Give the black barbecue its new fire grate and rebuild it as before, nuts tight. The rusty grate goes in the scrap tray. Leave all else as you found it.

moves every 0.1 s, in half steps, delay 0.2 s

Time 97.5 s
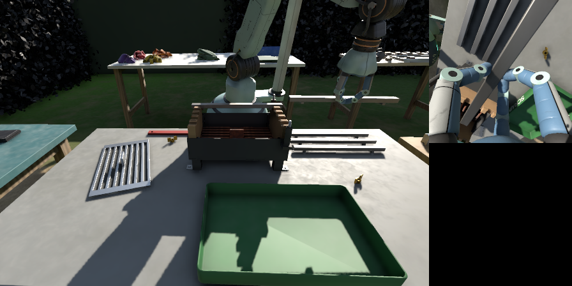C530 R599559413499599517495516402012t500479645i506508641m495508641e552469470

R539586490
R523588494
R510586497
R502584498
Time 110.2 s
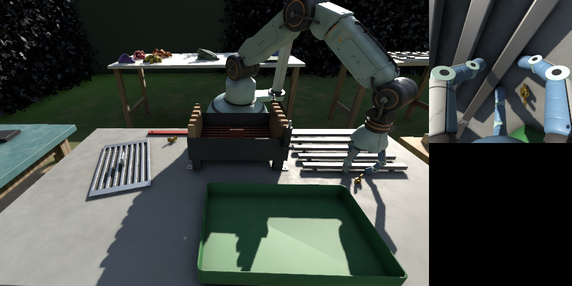C530 R613607396499599517495517402058t500467647i534518648m466519648e570498445

R448428523497460494500
R429430532495444493500
R414430536493432491500i499500500
R408430540493428493500
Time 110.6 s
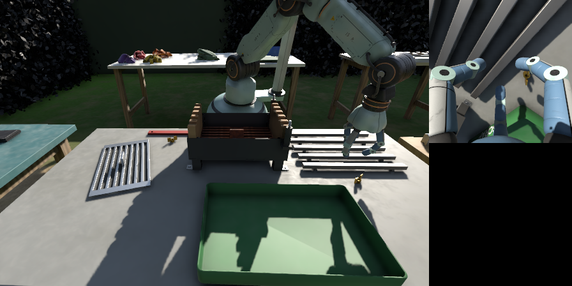C530 R608594398500599515508515401052t500467647i530517647m470517647e564486452

R408432542494428495500
R410432542494426495500
R410432542492426495500
R410436540492428497500
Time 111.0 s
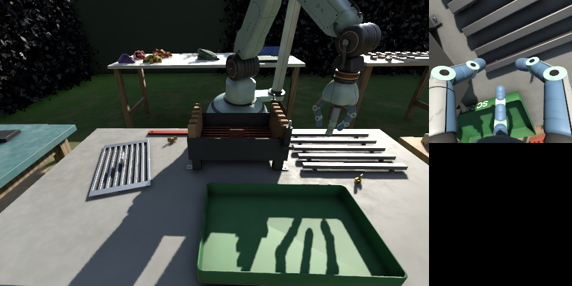C530 R587576407500600509561507421051t500467647i529517647m471517647e550470467

R412446538494432499500
R423462533496438502500
R437484526496448502500
R452506520496462502500
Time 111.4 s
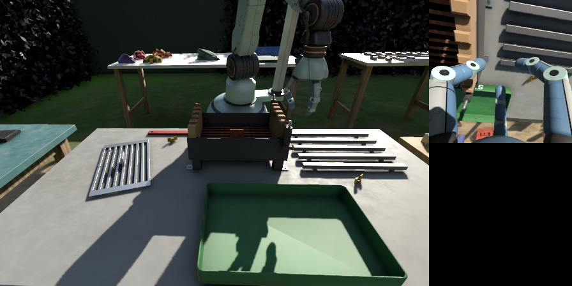C530 R568563416500600503593501464051t500467647i529517647m471517647e538461486

R469520513498476502500
R485524507500488502500
R496518502500496500500
hold
